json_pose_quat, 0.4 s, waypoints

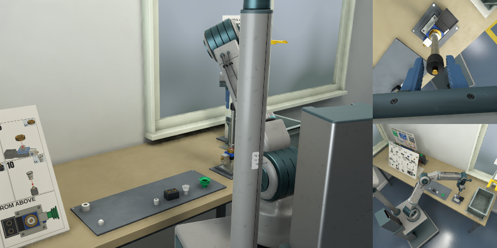R 618 -145 259, 0 0 -100, -39 -92 0, 34. Base. Camera -665 463 610, 91 -30 -29, -31 -95 1
{"arm": {"position": [0.618, -0.145, 0.259], "rotation": [0.001, -0.980, 0.199, 0.000], "gripper": 0.034}, "base": [0.000, 0.000, 0.000]}

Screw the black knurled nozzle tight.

{"arm": {"position": [0.617, -0.146, 0.258], "rotation": [0.000, -0.987, -0.162, 0.000]}}
